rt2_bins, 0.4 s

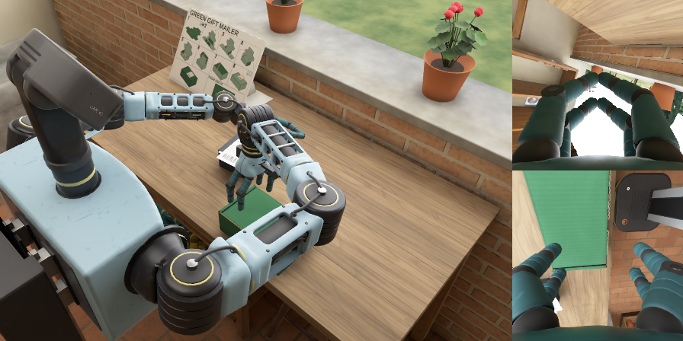R 456 23 198, -10 0 -99, -99 1 10, 85, tips 19 -51 131, 19 51 131, -19 51 131, -19 -51 131. L 656 38 243, 46 -82 -34, 77 56 -31, 0, tips 19 7 131, 19 -6 131, -19 -7 130, -19 6 130. Base. Camera -116 -549 1045, 52 50 -69, 69 -72 0

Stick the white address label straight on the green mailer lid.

0 128 128 128 128 128 128 59 128 128 128 128 128 128 128 128 128 128 128 128 130 174 127 200 37 156 255 128 128 128 128 128 128 128 128 128 128 128 128 128 128 128
